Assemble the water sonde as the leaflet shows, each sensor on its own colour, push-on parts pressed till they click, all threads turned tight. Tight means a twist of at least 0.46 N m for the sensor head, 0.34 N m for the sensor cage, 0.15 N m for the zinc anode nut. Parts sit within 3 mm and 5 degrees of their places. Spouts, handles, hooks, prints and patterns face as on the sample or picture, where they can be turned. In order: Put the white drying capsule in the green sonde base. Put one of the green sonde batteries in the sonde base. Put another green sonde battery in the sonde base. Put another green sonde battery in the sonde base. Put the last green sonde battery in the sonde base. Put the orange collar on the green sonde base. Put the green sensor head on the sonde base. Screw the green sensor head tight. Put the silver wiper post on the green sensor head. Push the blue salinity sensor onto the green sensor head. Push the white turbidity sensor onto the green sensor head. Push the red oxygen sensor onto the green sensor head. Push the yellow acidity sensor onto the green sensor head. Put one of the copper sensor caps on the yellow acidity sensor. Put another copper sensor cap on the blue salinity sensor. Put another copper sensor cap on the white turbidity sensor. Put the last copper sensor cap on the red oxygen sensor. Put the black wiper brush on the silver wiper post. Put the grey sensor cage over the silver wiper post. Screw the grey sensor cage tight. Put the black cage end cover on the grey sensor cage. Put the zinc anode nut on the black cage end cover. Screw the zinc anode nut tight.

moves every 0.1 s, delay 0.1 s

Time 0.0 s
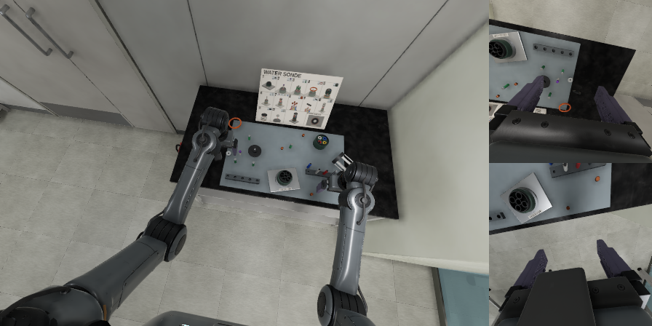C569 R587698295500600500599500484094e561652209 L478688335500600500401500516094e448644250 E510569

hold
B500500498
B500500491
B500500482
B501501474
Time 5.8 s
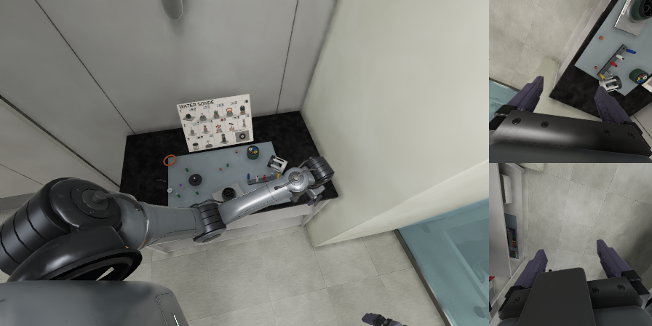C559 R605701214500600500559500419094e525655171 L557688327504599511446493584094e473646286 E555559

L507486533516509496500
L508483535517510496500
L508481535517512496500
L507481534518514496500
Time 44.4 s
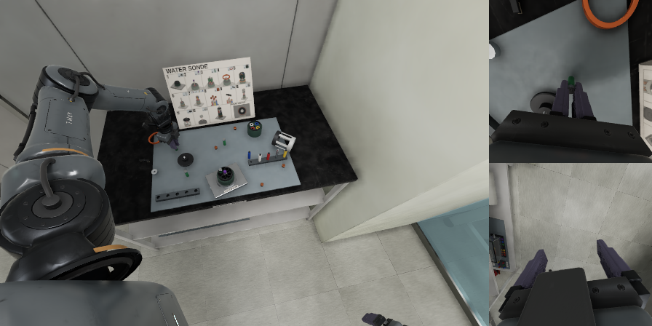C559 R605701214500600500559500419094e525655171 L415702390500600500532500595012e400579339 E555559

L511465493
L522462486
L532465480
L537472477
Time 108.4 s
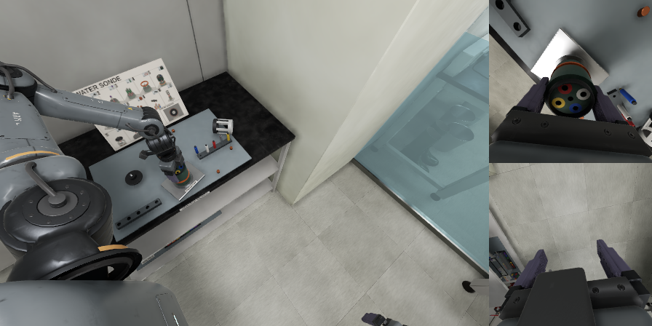C560 R605702214500600500559500419094e525655171 L430690348500600500503500600077e382567326 E555559

L499500501500447500500
L499500501500448500500
L499500501500448500500
L500500501500448500500e498504499
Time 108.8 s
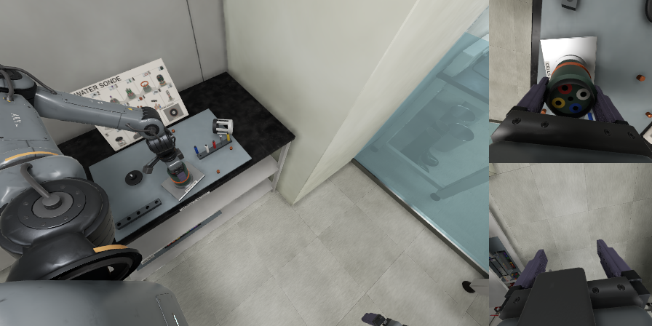C559 R605702214500600500559500419094e525655171 L430690348500600501430500572077e382568326 E555559

L500500501499448500500
L500500500500450500500
L500500500500460500500
L500500500500471500515
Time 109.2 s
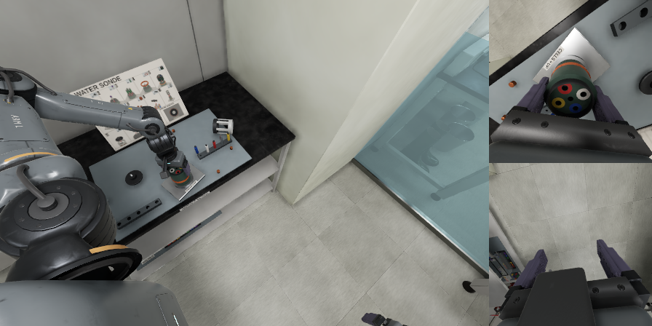C559 R605702214500600500559500419094e525655171 L430690348499600500400499501077e381569325 E555559

L500500501500483500500
L500500501500492500500
hold
hold
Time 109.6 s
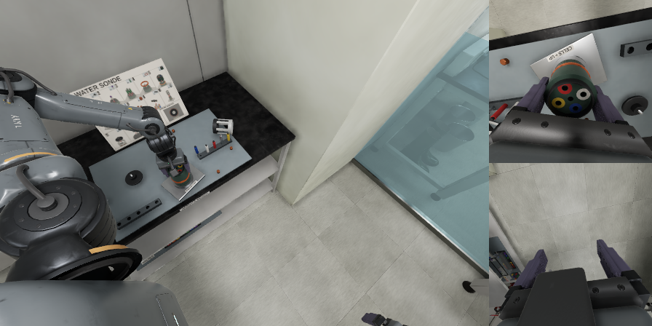C559 R605702214500600500559500419094e525655171 L430690348499600500404499472079e381569325 E555559

hold
L500500499500503500500
L500500499500514500500
L500500500500526500500
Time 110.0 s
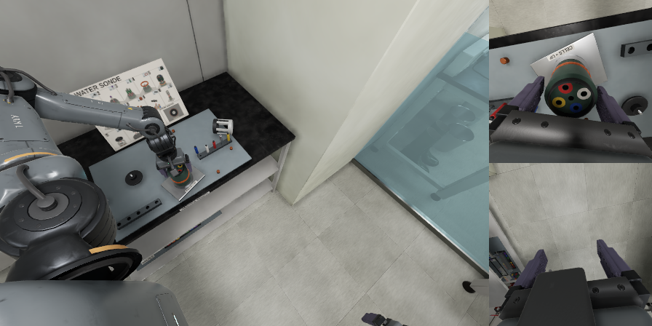C559 R605702214500600500559500419094e525655171 L430690348499600500404500473092e381569325 E555559

L500500500500532500500
L500500500500532500500e498501499
L500500500500525500500
L500500500500517500460
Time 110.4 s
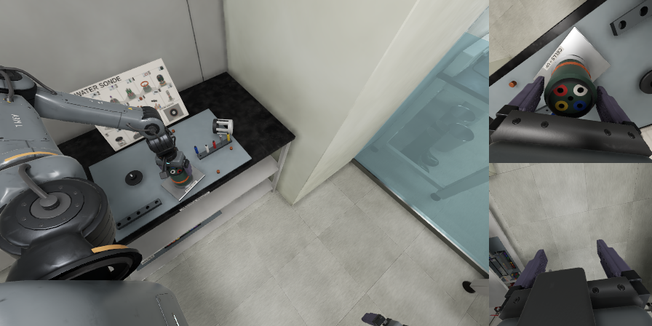C559 R605702214500600500559500419094e525655171 L430690348500600500401500517092e381569325 E555559

L500500500500510500460
L500500500500506500460
hold
hold
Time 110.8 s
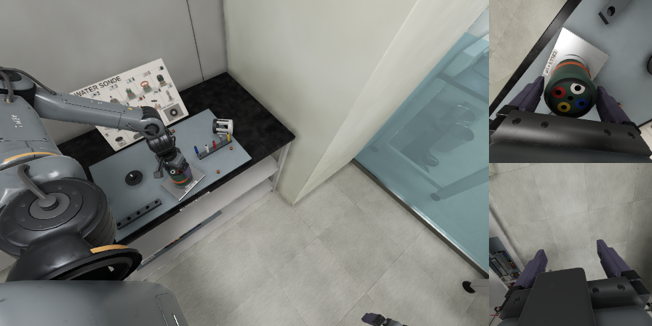C559 R605702214500600500559500419094e525655171 L430690348500600500407500536084e381569325 E555559

L500500500500500500460
L500500500500500500490
L500500500500500500490
L500500500500500500490
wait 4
L500500500500479500500
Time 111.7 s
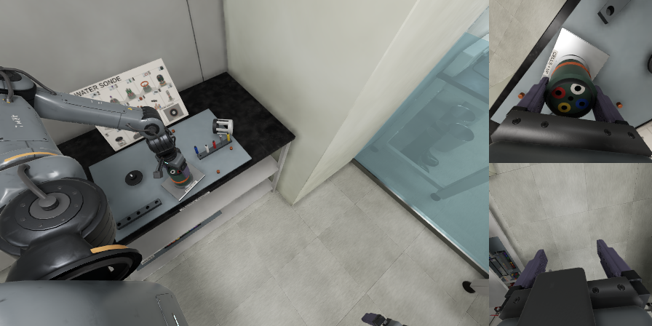C559 R605702214500600500559500419094e525655171 L430690348500600500407500536076e381569325 E555559

L500500500500459500500
L500500500500461500500
L500500500500472500500
L500500500500484500500
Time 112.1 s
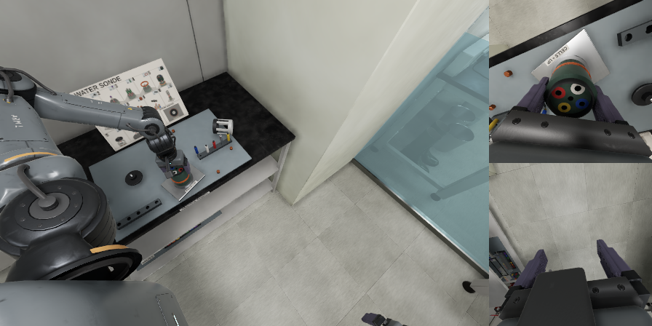C559 R605702214500600500559500419094e525655171 L430690348500600500401500487076e381569325 E555559

hold
hold
L500497500
L500494500
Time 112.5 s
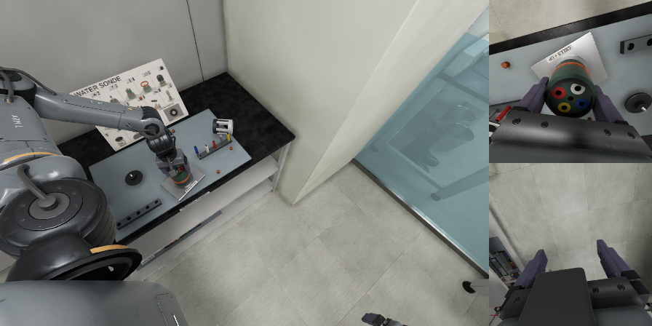C559 R605702214500600500559500419094e525655171 L430690348500600500402500478076e381569325 E555559

L500490500
L500487501500504500500e492501493
L500490501500523500500
L500496500500543500500
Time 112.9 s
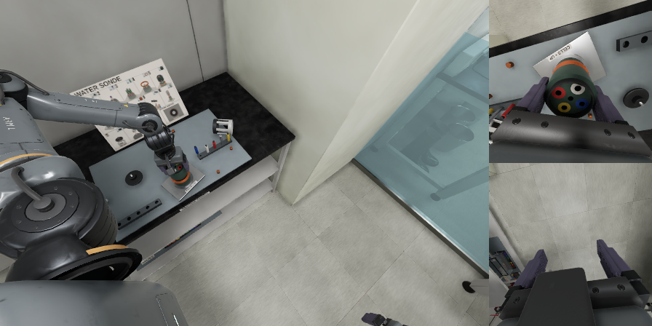C559 R605702214500600500559500419094e525655171 L430686348500600500401500485076e379569323 E555559

L500500499500551500500
L501500500500553500500
L500499500500554500500
L500499500500553500500e500500500
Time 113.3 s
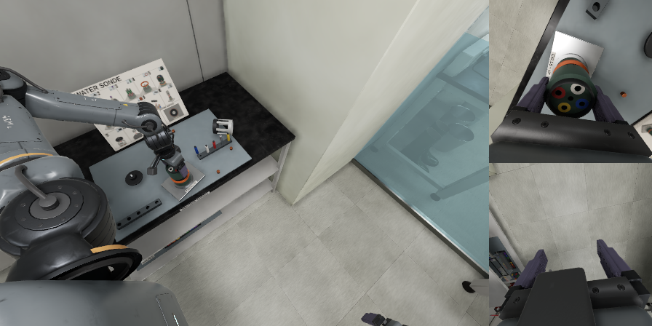C559 R605702214500600500559500419094e525655171 L430685348500600500419500559076e379567323 E555559

L500500501500553500500
L499500500500554501500
L500499500501554500500
L501499501500553500500
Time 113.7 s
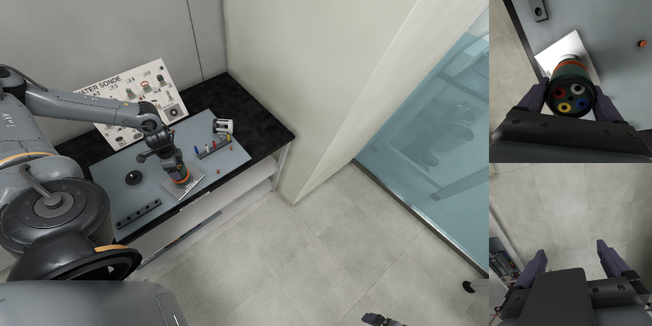C559 R605701214500600500559500419094e525655171 L430685348500600500489500599076e380566324 E555559

L499500500500553500500e500500500
L500500500500552500500
L500499500500543500500
L500499500500532500500
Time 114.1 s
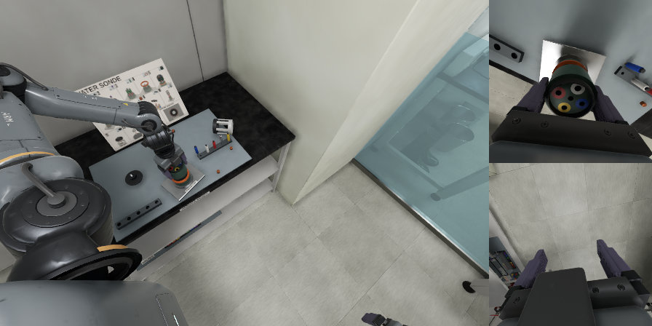C559 R605701214500600500559500419094e525655171 L430685348500600500563500578076e380565324 E555559

L500500500500518500500
hold
hold
hold
L500504499501498500500
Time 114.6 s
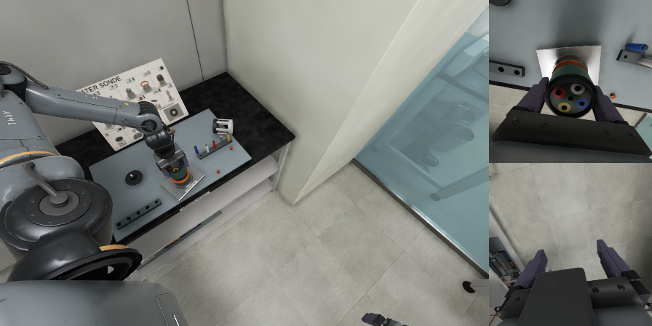C559 R605701214500600500559500419094e525655171 L430685348500600500579500562076e381565325 E555559

L499508498501497500500
L499508498500498500500
L500506500
L500506500
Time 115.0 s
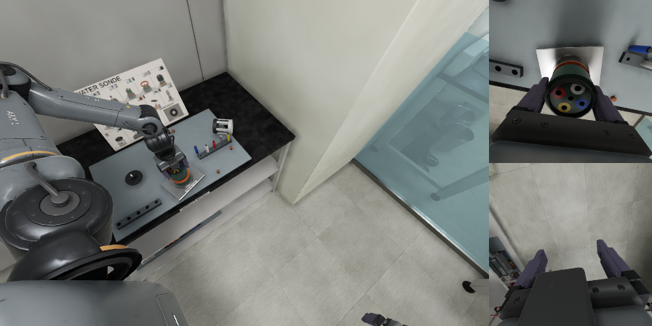C559 R605701214500600500559500419094e525655171 L430688347500600501577500564076e382566325 E555559

L500506500
hold
hold
hold
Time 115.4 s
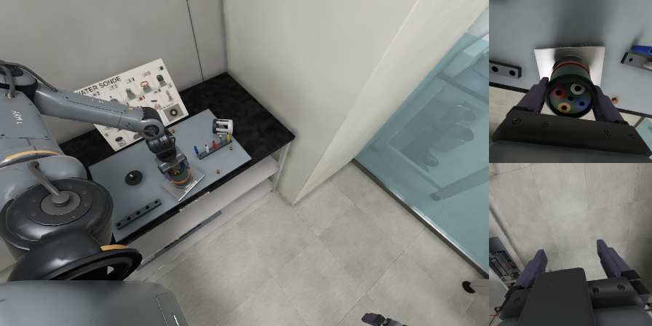C559 R605701214500600500559500419094e525655171 L430690347500600500577500564077e383567326 E555559

hold
L499501500500523499500
L499501500500546499500
L499501500500553499500e500500500
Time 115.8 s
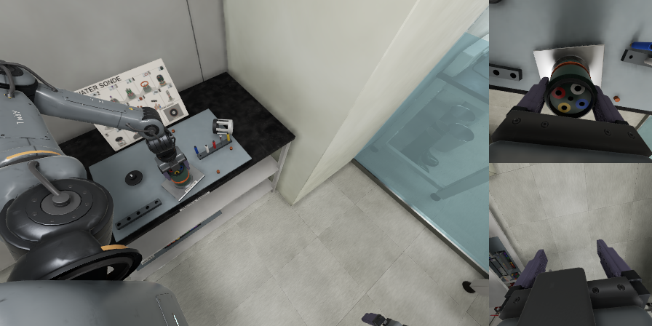C559 R605701214500600500559500419094e525655171 L430690347500600500590500544076e383566327 E555559

L499501500500553499500
L499501501500554499500
L499501501500554499500
L499501501500554499500
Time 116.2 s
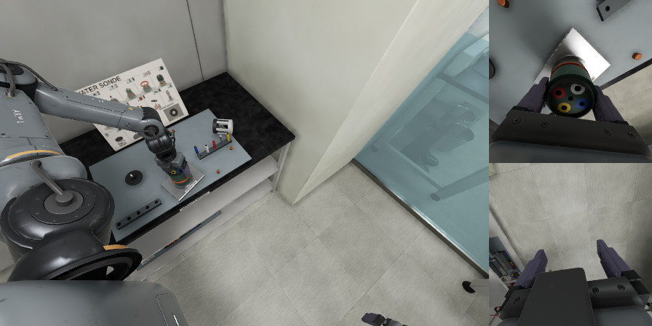C559 R605702214500600500559500419094e525655171 L430690347500600500597500475076e383566327 E555559

L499501501500554499500e500501500
L499501502500554500500
L499501502500554500500
L499501502500554500500
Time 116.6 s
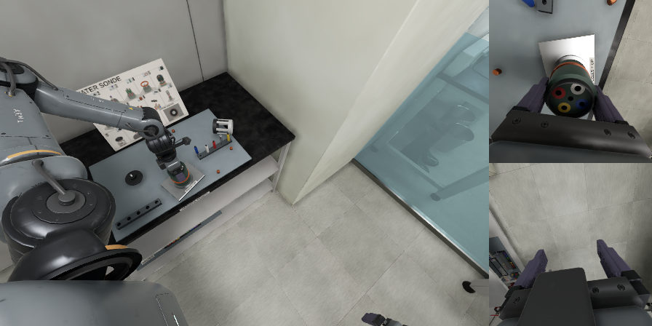C559 R605702214500600500559500419094e525655171 L429690348500600500547500412076e384565327 E555559

L500500502500554500500
L500500502500554500500e501502501
L500500502500552500500
L500500502500542500500
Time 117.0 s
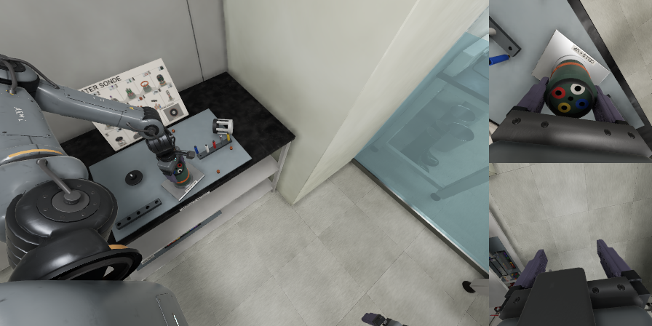C559 R605702214500600500559500419094e525655171 L429690348500600500468500405076e384565328 E555559

L500501502500530500515
L500501501500518500500
L500501501500508500500
L500501501500503500500
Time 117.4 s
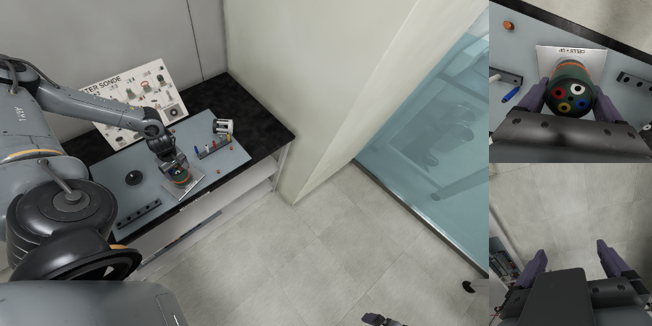C559 R605702214500600500559500419094e525655171 L430690348500600500428500431076e385565328 E555559

hold
hold
L500500500500496500500
L500499500500478500500
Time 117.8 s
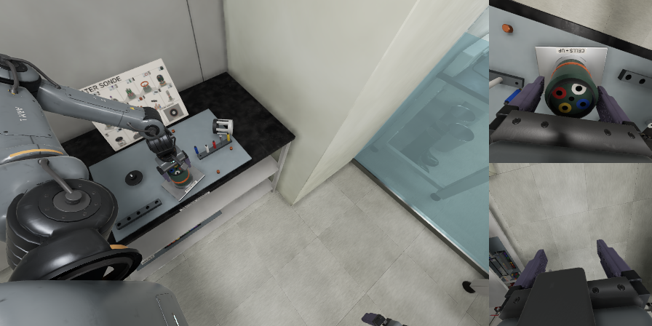C559 R605702214500600500559500419094e525655171 L430691348500600500426500433091e385565328 E555559

L499499500499458500500
L499500500499450500500
L499500499500448500500e496503497
L500500499500448500500
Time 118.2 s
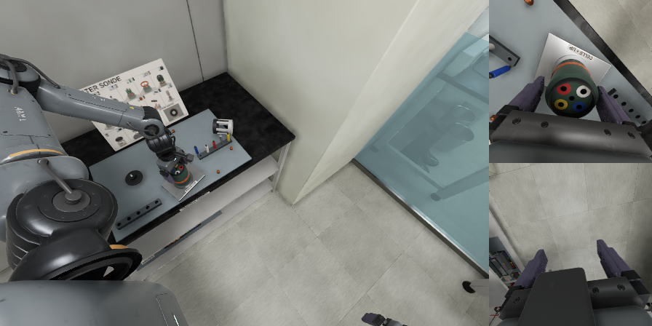C559 R605702214500600500559500419094e525655171 L429690348500600499470499405091e385565328 E555559

L501500500500448500500
L500500500500448500500
L500500499500448500500
L500500499500448500500
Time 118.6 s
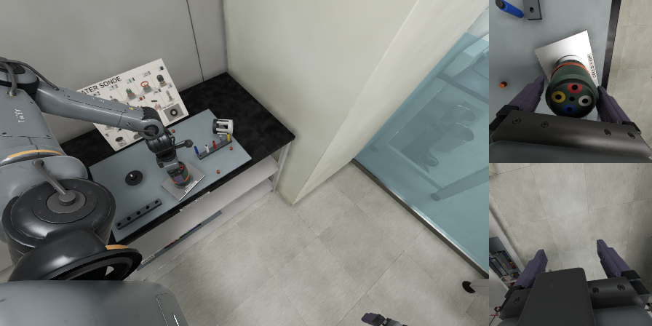C559 R605702214500600500559500419094e525655171 L429691348501600499548499412091e384565327 E555559

L501500499500448500500
L501500500500448500500e499503499
L501500500500448500500
L500500499500448500500
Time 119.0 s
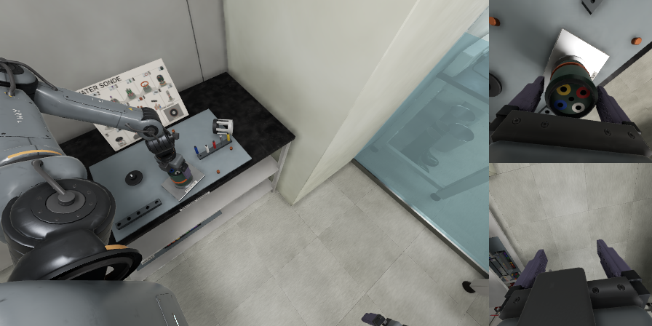C559 R605701214500600500559500419094e525655171 L430690348501600500599499484091e383566327 E555559

L500500500500448500500
L501500500500448500500e497503498
L501500500500448500500
L501500500499448500500
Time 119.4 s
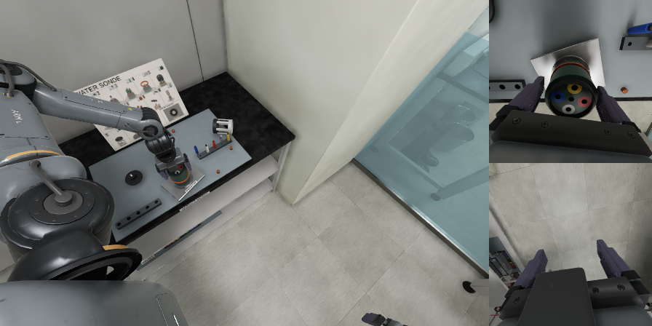C559 R605701214500600500559500419094e525655171 L430690347501600501586499551091e382566326 E555559

L500500500499448500500
L501500501500448500500
L500500501500448500500e498504499
L500500500500448500500
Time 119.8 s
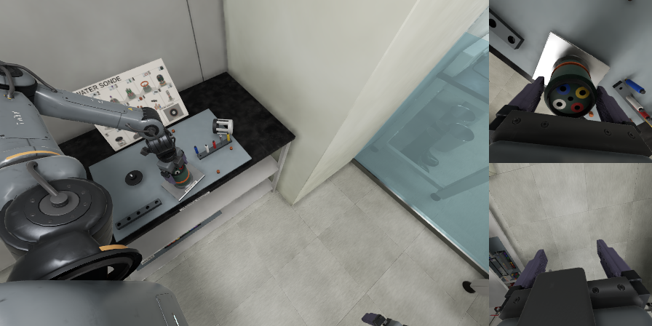C559 R605701214500600500559500419094e525655171 L430690348500600501523499597091e382567326 E555559

L500499501500448500500
L500500500500448500500
L500500501500448500500
L500500500499448500500e499505500
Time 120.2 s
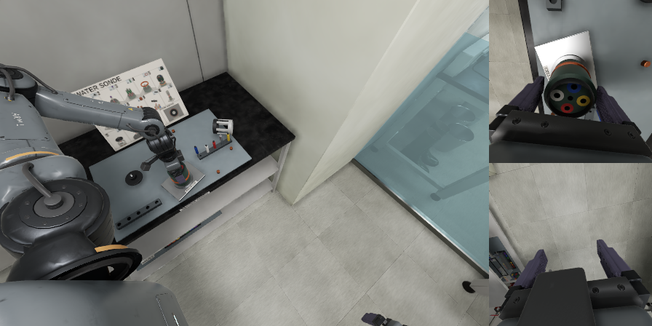C559 R605702214500600500559500419094e525655171 L430690348500600501446499584091e382568326 E555559

L500500501500448500500
L500500501500448500500
L499500500500450500500
L499500500500460500500
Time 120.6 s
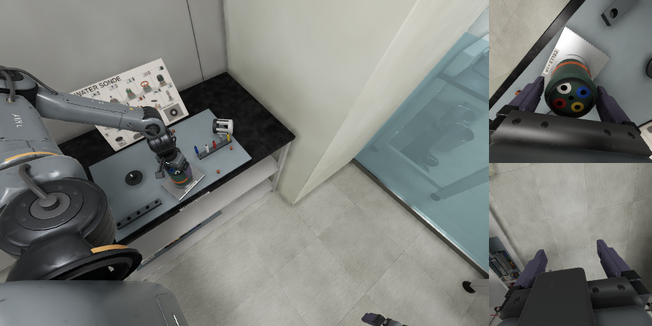C559 R605702214500600500559500419094e525655171 L430690348499600500402499520091e382569326 E555559

L500500500500472500460
L500500500500483500460
L500500500500492500460
hold
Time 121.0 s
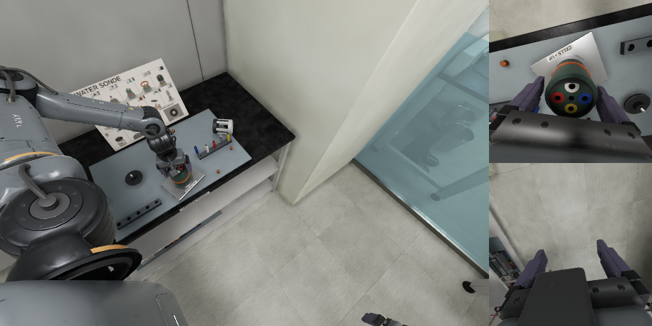C559 R605702214500600500559500419094e525655171 L430690348499600500404499473091e382569326 E555559

L500500500500500500460
L501500500500500499460
L501500500500500499490
L501500500500500499490
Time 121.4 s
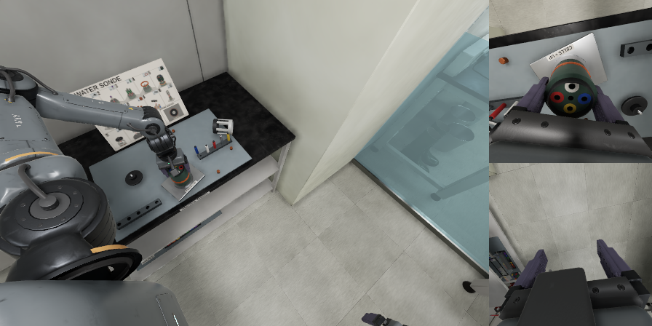C559 R605702214500600500559500419094e525655171 L430690348499600500404499471077e382569326 E555559

L501500500500500499490
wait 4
L501500500500523499500
L501500500500545499500e498500499
L501500500500551499500
L501500500500552499500
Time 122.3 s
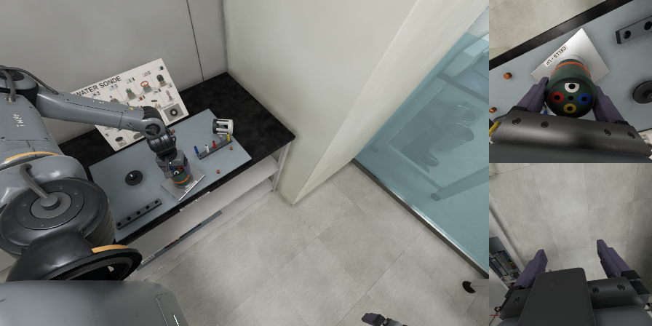C559 R605702214500600500559500419094e525655171 L430690348499600500401499515077e382569326 E555559

L501500499500552500500
L501500499500552500500
L500500499500552500500e498500499
L500500499500552500500
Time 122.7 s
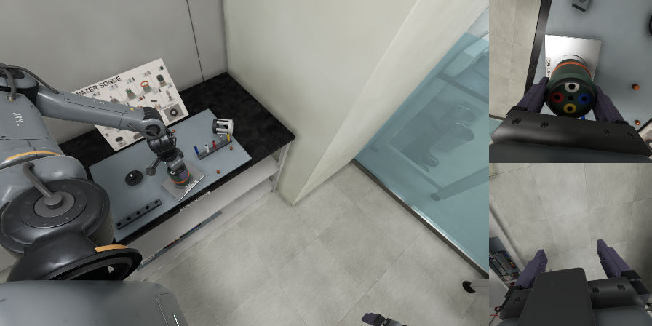C559 R605702214500600500559500419094e525655171 L430690348499600501434499575077e382568326 E555559

L500500499500552500500
L499500499500552500500
L499500499500552500500
L499500500500552500500
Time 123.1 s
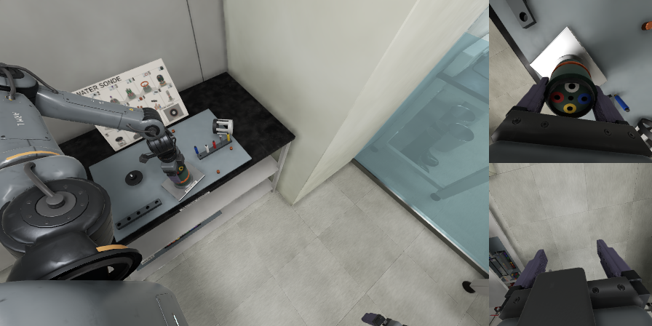C559 R605702214500600500559500419094e525655171 L430691348500600501508499600077e382568326 E555559

L499500500500552500500e500500500
L498500500500552500500
L498500500500552500500
L498500501500552500500
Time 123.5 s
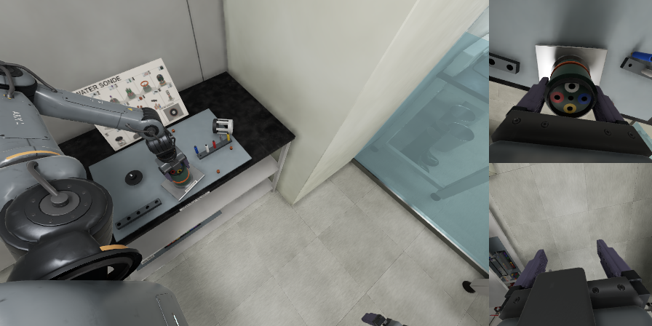C559 R605701214500600500559500419094e525655171 L430690347501600501577499564077e382566326 E555559

L498500501500553500500
L498500501500552500500e501501501
L499500502500552500500
L499500502500552500500
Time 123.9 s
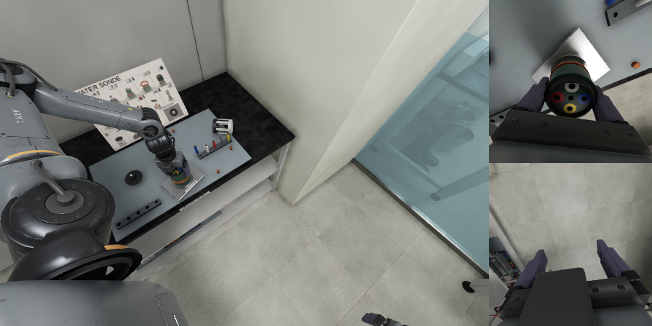C559 R605701214500600500559500419094e525655171 L430690347501600500599499489077e383566327 E555559

L499500502500552500500
L499500502500552500500
L500500502500552500500e501501501
L500500502501552500500
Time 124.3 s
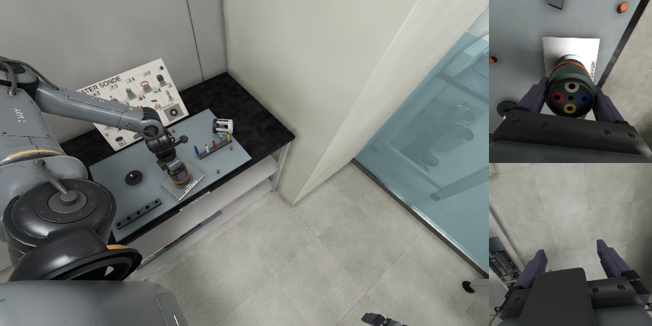C559 R605702214500600500559500419094e525655171 L429691347500600499561499421077e384565328 E555559

L500500502501552500500
L501500502500552500500
L501500502500553500500
L501500502500551500500e499501500
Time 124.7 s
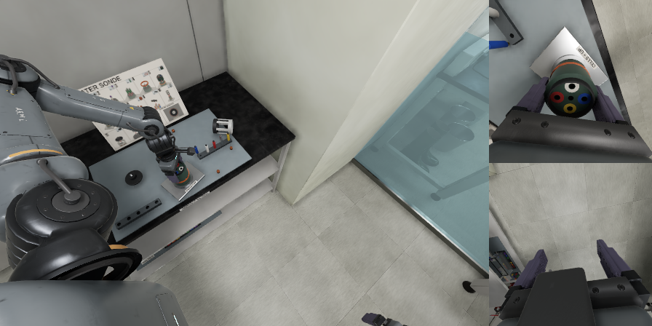C559 R605701214500600500559500419094e525655171 L429690348500600499486499401077e385565328 E555559

L501500501500540500500
L501500501500528500515
L501500501500517500500
L501500501500508500500
